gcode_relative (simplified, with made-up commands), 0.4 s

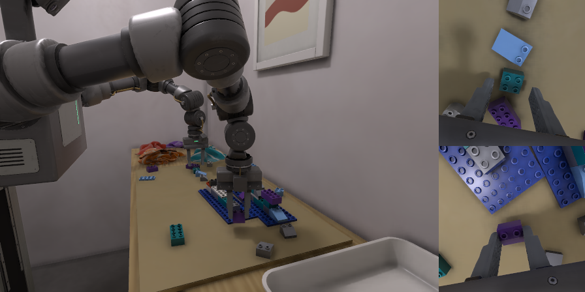R 537 -227 61, 1 0 -100, 95 -31 1, 31. L 548 286 60, 0 0 -100, -100 5 0, 50. Base. Camera 302 -756 361, 32 92 -20, 94 -33 -1

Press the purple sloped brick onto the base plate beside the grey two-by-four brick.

T1 G91 G1 X-9.4 Y80.6 Z16.5 A-0.1 B0.2 C-29.9 S0.0
